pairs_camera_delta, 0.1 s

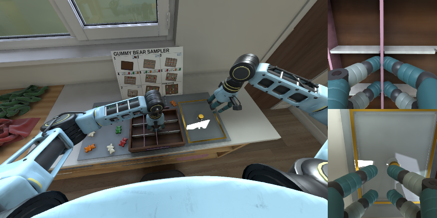R 252 -6 528, 0 56 83, -99 11 -8, 11, tips 19 -13 131, 19 14 131, -19 13 131, -19 -14 131. L -43 98 593, -3 57 82, 99 -7 9, 0, tips 19 6 129, 19 -6 130, -19 -6 130, -19 6 130. Base. Camera 593, 0 -56 -83

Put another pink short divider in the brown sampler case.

R: position x=+1 y=+0 z=+0 grip=+1 thumb thumb_x=+0 thumb_y=+1 thumb_z=+0 index index_x=+0 index_y=+0 index_z=+0 middle middle_x=+0 middle_y=+0 middle_z=+0 ring ring_x=+0 ring_y=+1 ring_z=+0 | L: position x=+0 y=+5 z=+7 rotation rx=+0.0 ry=+0.1 rz=+0.0 thumb thumb_x=+0 thumb_y=-24 thumb_z=-16 index index_x=+0 index_y=+38 index_z=-33 middle middle_x=+0 middle_y=+37 middle_z=-31 ring ring_x=+0 ring_y=-37 ring_z=-31 | base forward=+0 left=+0 turn_left=+0.0
